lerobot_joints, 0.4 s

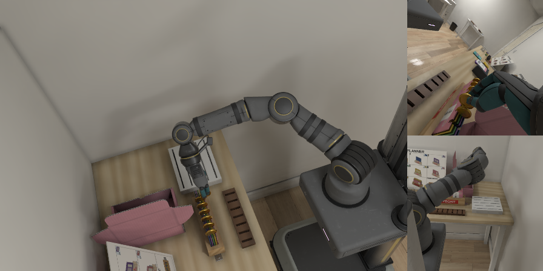R joints -118 -69 -109 65 -18 86 -97, 499 -119 980, 0 12 -99, 0 99 12, 0, tips 14 33 103, 18 44 105, 5 45 105. Torso joints 572. Base. Camera 544 518 2195, -7 -57 -82, -95 29 -12
{"j1.pos": -117.8, "j2.pos": -68.6, "j3.pos": -109.5, "j4.pos": 65.5, "j5.pos": -18.5, "j6.pos": 86.1, "j7.pos": -96.6, "grip.pos": 0, "thumb_x.pos": 13.6, "thumb_y.pos": 33.4, "thumb_z.pos": 103.2, "index_x.pos": 17.7, "index_y.pos": 44.3, "index_z.pos": 105.0, "middle_x.pos": 5.1, "middle_y.pos": 44.8, "middle_z.pos": 104.8, "t1.pos": 572.1, "forward.pos": 0.0, "left.pos": 0.0, "turn_left.pos": 0.0}

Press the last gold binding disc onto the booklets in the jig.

{"j1.pos": -124.4, "j2.pos": -73.5, "j3.pos": -111.6, "j4.pos": 50.2, "j5.pos": -20.8, "j6.pos": 92.8, "j7.pos": -100.4, "grip.pos": 0, "thumb_x.pos": 18.1, "thumb_y.pos": 66.0, "thumb_z.pos": 82.8, "index_x.pos": 15.8, "index_y.pos": 21.0, "index_z.pos": 91.1, "middle_x.pos": 4.1, "middle_y.pos": 32.0, "middle_z.pos": 97.4, "t1.pos": 572.1, "forward.pos": -0.1, "left.pos": 0.1, "turn_left.pos": 0.0}
